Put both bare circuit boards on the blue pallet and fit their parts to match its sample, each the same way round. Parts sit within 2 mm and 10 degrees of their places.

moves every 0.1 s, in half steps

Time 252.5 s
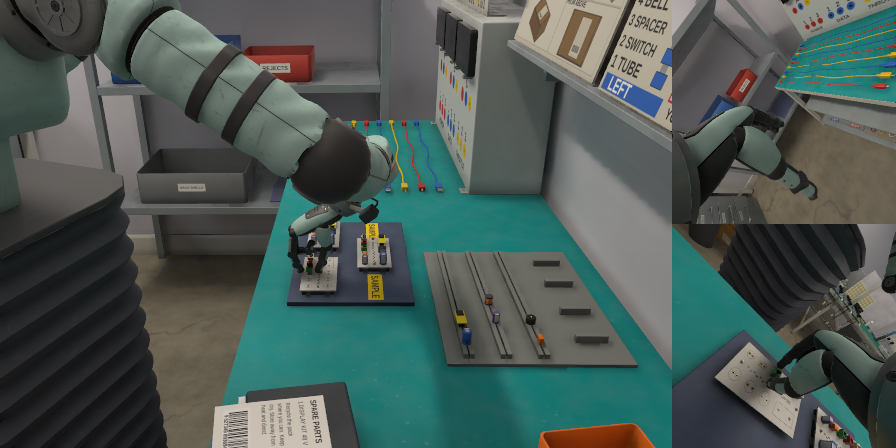C524 R488618469499600499400499505007t513525605i513554605m506537560e498550405 L412562571500600500461500408081t513510603i518411604m503411605e345556524

Rt500498500m500500502
R498492499
R496482499
R499470497500502500500
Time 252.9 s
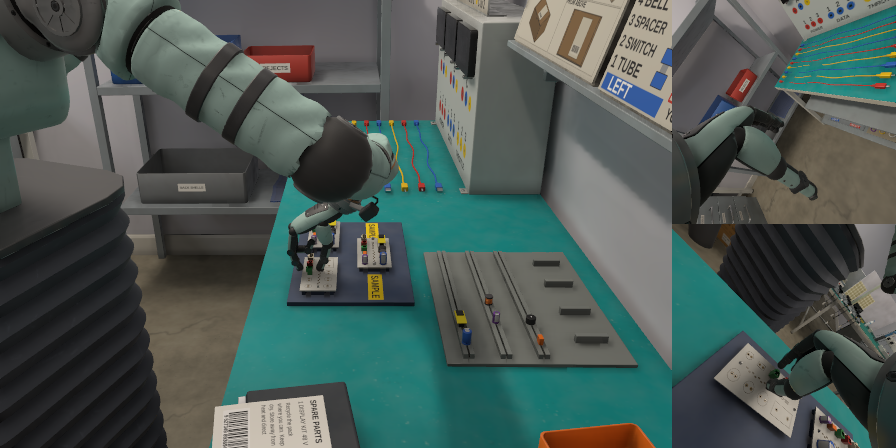C524 R488616469499600499400499505011t513523605i513556605m506537562e498549405 L412562571500600500461500408081t513510603i518411604m503411605e345556524

R503458497500506500500
R512460490500516500500
R524472481500530500500
R538482474500544500500
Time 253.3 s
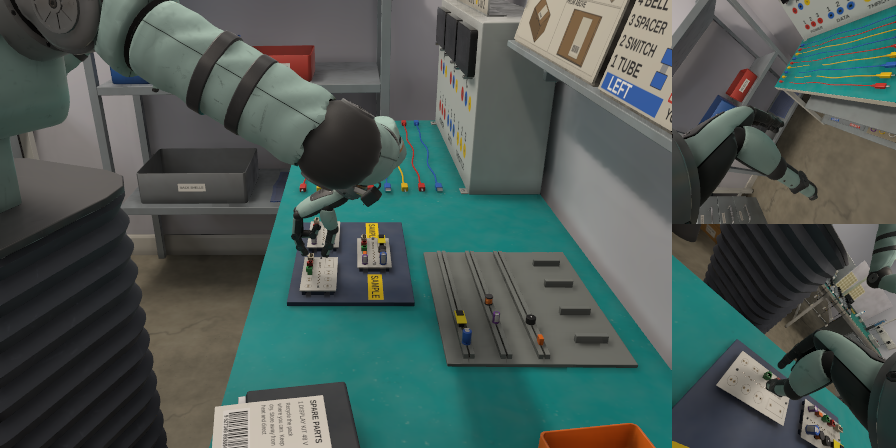C524 R492609467499600499402499518011t513523605i513556605m506537562e500543399 L412562571500600500461500408081t513510603i518411604m503411605e345556524

R547490467500556500500e485486443
R553496462500564500500
R557498462500568500500
R560496461501568498500
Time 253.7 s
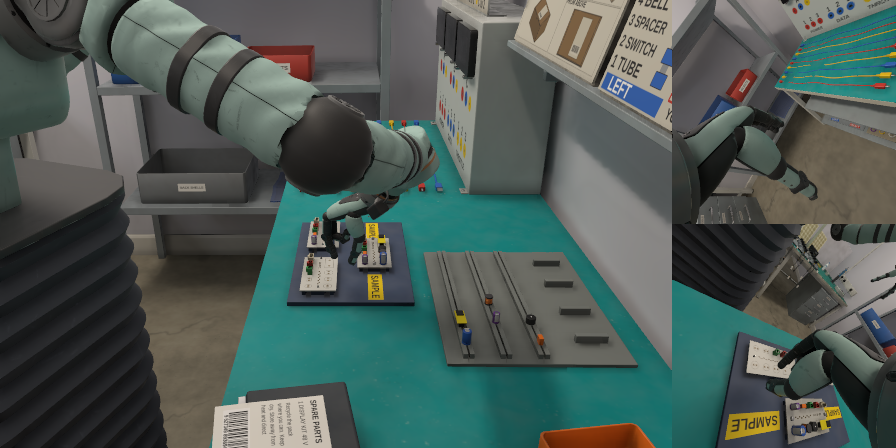C524 R504608460498600500421499561011t513523605i513556605m506537562e497540386 L412562571500600500461500408081t513510603i518411604m503411605e345556524

R558496460501566498500
R557498462501566498500
R557498462501568498500
R557498462498568499500
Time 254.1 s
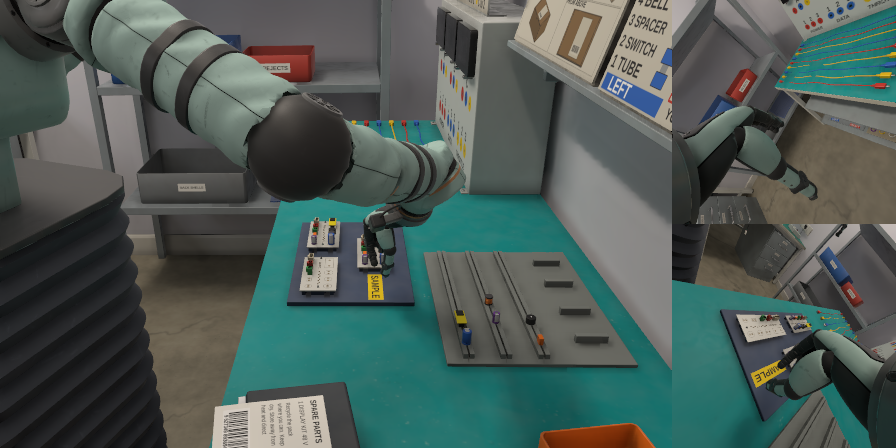C524 R516608452499600501456499590011t513523605i513556605m506537562e491537375 L412562571500600500461500408081t513510603i518411604m503411605e345556524

R555498461498568499500
R555498461501568498500
R557496462501568498500
R557496462499568497500
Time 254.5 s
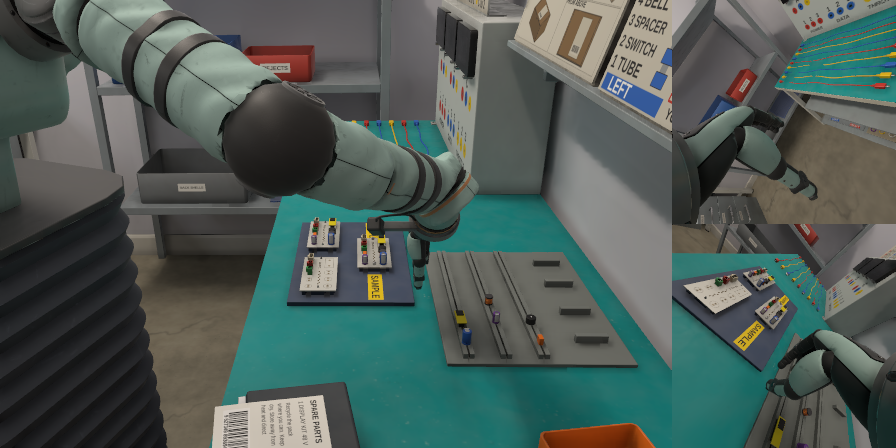C524 R531608443499600501514499599011t513523605i513556605m506537562e488532369 L412562571500600500461500408081t513510603i518411604m503411605e345556524

R557498462499568497500
R557498462500568500500
R557498464500568500500e507486503
R555498463498568499500e488528498
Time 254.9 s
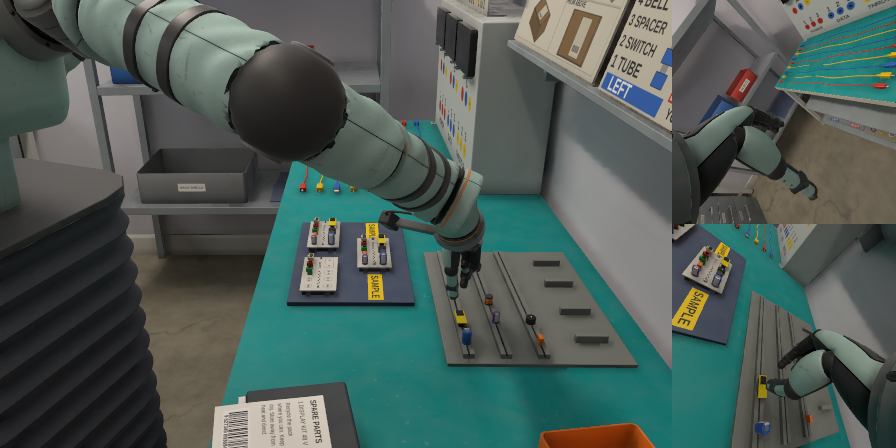C524 R545608434499600501562500578011t513523605i513556605m506537562e491525369 L412562571500600500461500408081t513510603i518411604m503411605e345556524

R557496462499570497500
R558498460499570497500
R557498462498566499500
R551500466498562499500
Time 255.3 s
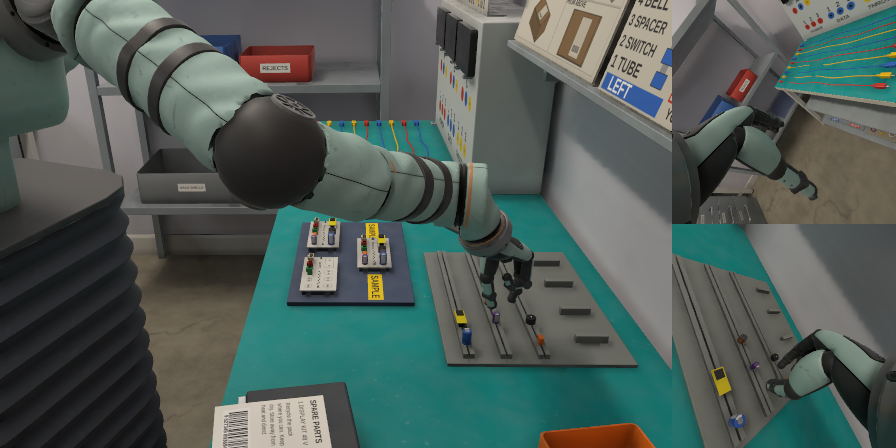C524 R558608426499600501593500537011t513523605i513556605m506537562e487537370 L412561571500600500461500408081t513510603i518411604m503411605e345556524

R546500470498556499500
R537504476496546499500
R529512481496536499500
R518516487498524499500
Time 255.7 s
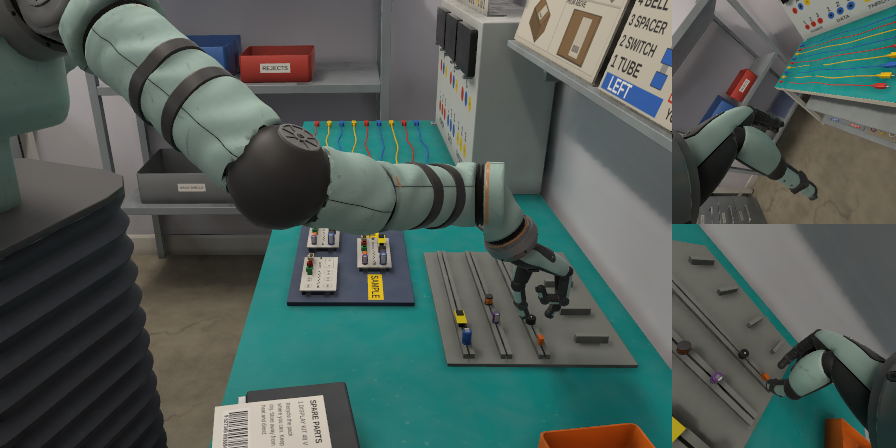C524 R568610420499600500600501502011t513523605i513556605m506537562e488544376 L412562571500600500461500408081t513510603i518411604m503411605e345556524

R506514496498512499500
R500510500
R498502499501500498500
hold
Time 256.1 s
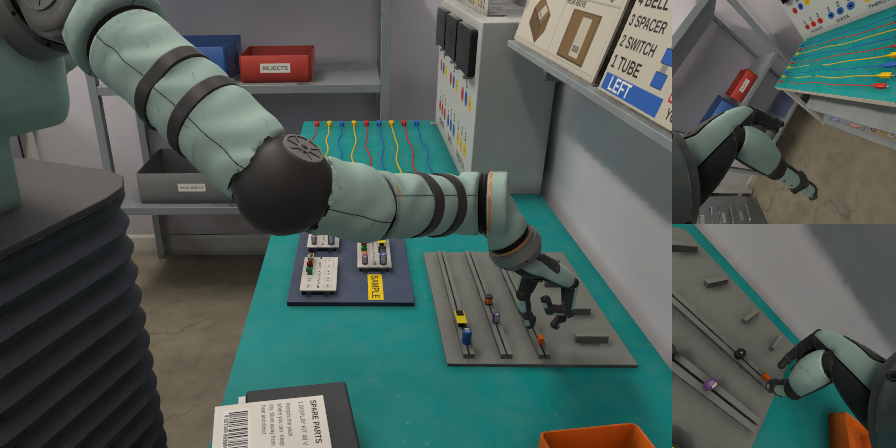C524 R569613420500600500600500496011t513523605i513556605m506537562e488546378 L412562571500600500461500408081t513510603i518411604m503411605e345556524

hold
hold
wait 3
R498504499
R498514499
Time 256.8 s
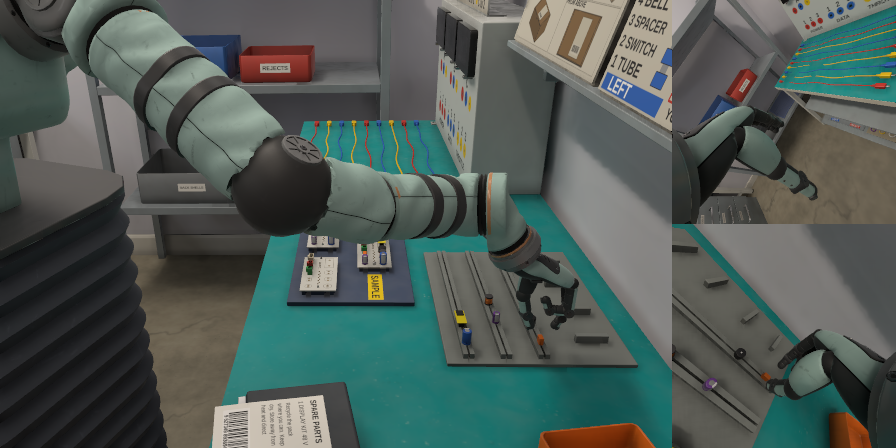C524 R569613420500600500600500497011t513523605i513556605m506537562e488547378 L412562571500600500461500408081t513510603i518411604m503411605e345556524

R499518502
R498520499
R498516499
R498508499
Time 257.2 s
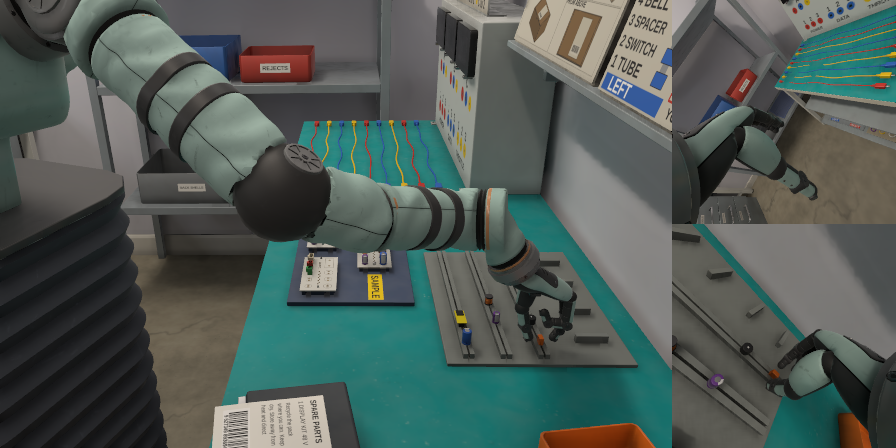C524 R569618420500600500600500497011t513523605i513556605m506537562e487549381 L412562571500600500461500408081t513510603i518411604m503411605e345556524

R496502499
hold
hold
R498496499
Rt500504500i500498500
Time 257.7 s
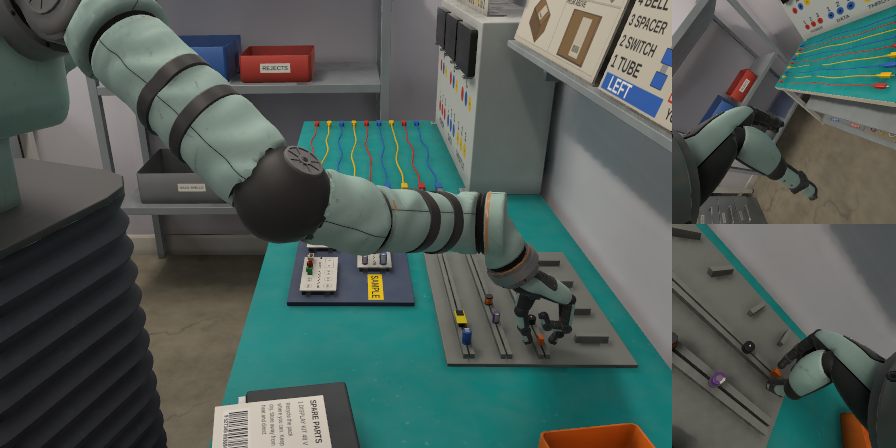C524 R569619420500600500600500497011t513523605i513556605m506537562e487550381 L412562571500600500461500408081t513510603i518411604m503411605e345556524

Rt500506500i500495500
R499496497t500506500
Rt500505500i501495500
Rt500505500i501495500
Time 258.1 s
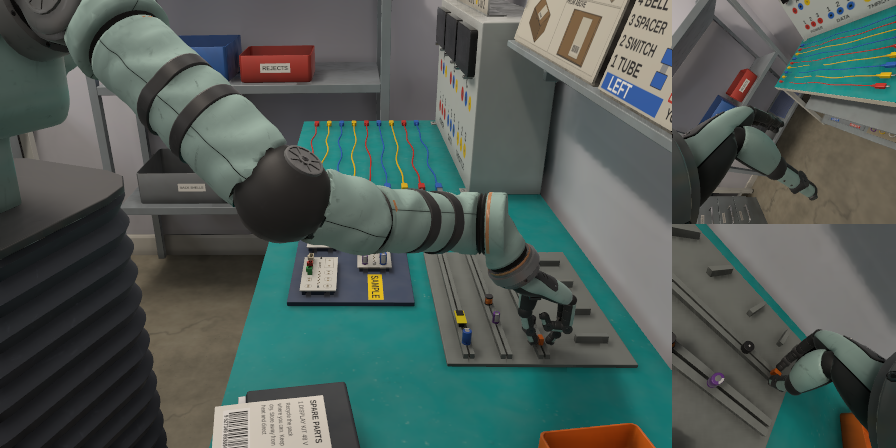C524 R569619420500600500600500497001t513529605i513550605m506537562e487549381 L412562571500600500461500408081t513510603i518411604m503411605e345556524

Rt500505500i501495500
Rt500505500i501495500
Rt500502500i500497500
Rt500504498i500496498m500500499
